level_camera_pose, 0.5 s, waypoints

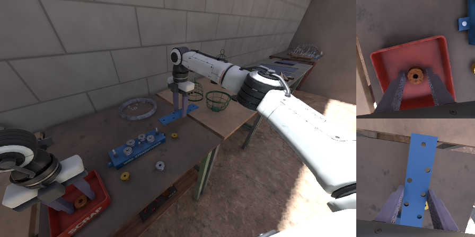R 10 348 506, 0 100 0, 64 0 -77, 50. L -308 437 137, 0 100 0, 77 0 64, 46. Base. Camera 1307, 0 61 79, 100 0 0
R502587376500600500564500423050 L423609284500600500577500564046 B500500500

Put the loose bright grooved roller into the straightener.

R502586376500600500564500423040 L424601285500600500577500564046
